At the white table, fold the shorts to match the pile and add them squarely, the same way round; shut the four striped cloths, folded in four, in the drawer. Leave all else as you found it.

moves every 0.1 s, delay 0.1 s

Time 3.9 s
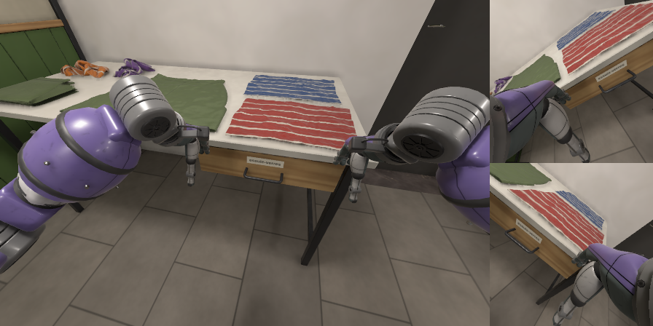C541 R559578327500600500511500599096t515488623i521606624m504606625r487607622e608559255 L471579338500600500489500401096t515512623i521394624m504394625r488393622e409564281 E507541

hold
R500498500 L500498500
R500492500e496500500 L500493500e504499499
R500485500e493496499 L500486500e507495497
R500480500e493490498 L500480500e507488496
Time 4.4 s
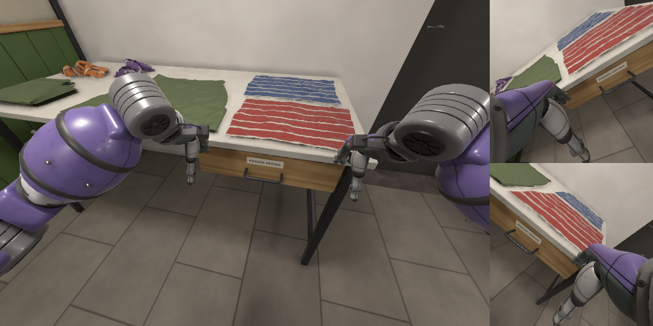C541 R559577327500600500511500599096t515488623i521606624m504606625r487607622e607560256 L471578338500600500489500401096t515512623i521394624m504394625r488393622e410566281 E507541

R500477500e493486499 L500476500501500500500e506484497
R500473500e493484501 L500473500e507483499
R500474500501500500500e494483500 L500474500e507482499
R500478500e495484499 L500477500e505482499
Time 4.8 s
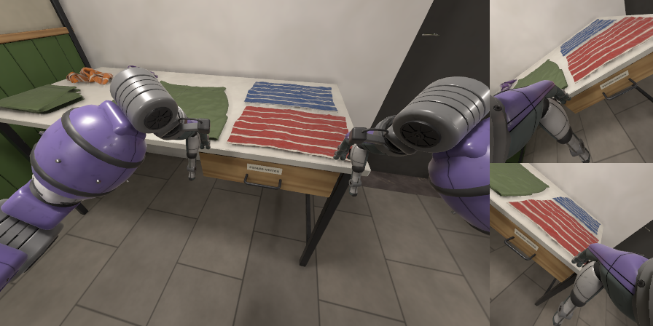C541 R559576329500600500511500599096t515488623i521606624m504606625r487607622e604564258 L472576341500600501489501401096t515512623i521394624m504394625r488393622e413569283 E507541

R500481500e496484499 L500480500e504483498
R500480500e496483500 L500480500e504483498
R500480500e496484500 L500481500e504483498
R500479500e495483500 L500480500e504482499
